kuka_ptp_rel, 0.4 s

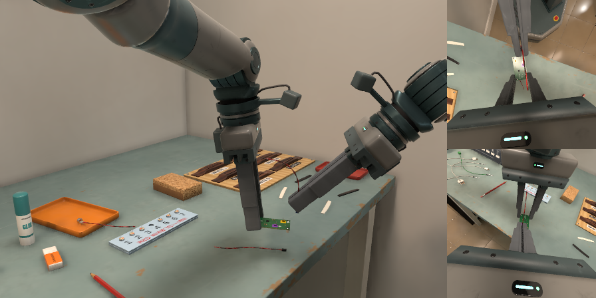R joints 55 -8 -113 97 10 -57 69, 375 323 906, 33 64 -70, 89 -45 1, 2. L joints 30 65 -63 111 66 -69 -74, 416 383 867, -6 -13 -99, -90 44 -1, 33. Torso joints 902. Camera -168 605 1167, 92 -27 -28, -28 -96 -1

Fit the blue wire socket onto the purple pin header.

R: PTP_REL {A1 -0.15, A2 -1.95, A3 -0.30, A4 -4.53, A5 0.71, A6 2.71, A7 -0.21}
R: GRIP(0.3)
L: PTP_REL {A1 -0.01, A2 -0.10, A3 -0.03, A4 0.62, A5 -0.35, A6 -0.30, A7 0.71}
L: GRIP(22.5)
